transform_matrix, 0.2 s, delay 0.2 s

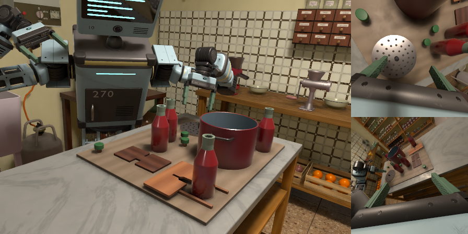R 324 -248 308, 60 63 -50, 51 -78 -38, 110. L 409 295 123, 27 -22 -94, -1 -97 23, 110. Base. Camera 1361 -171 393, -89 35 -30, 35 94 6
right matrix: 0.624 0.506 0.596 0.324 0.027 -0.775 0.631 -0.248 0.781 -0.377 -0.497 0.308; gripper: 0.110
left matrix: 0.964 -0.013 0.267 0.409 0.048 -0.973 -0.224 0.295 0.263 0.228 -0.937 0.123; gripper: 0.110
base: 0.000 0.000 0.000

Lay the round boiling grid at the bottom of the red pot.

right matrix: 0.624 0.507 0.596 0.324 0.027 -0.775 0.631 -0.248 0.781 -0.377 -0.497 0.308
left matrix: 0.973 0.106 0.205 0.409 0.123 -0.990 -0.069 0.310 0.195 0.092 -0.976 0.104
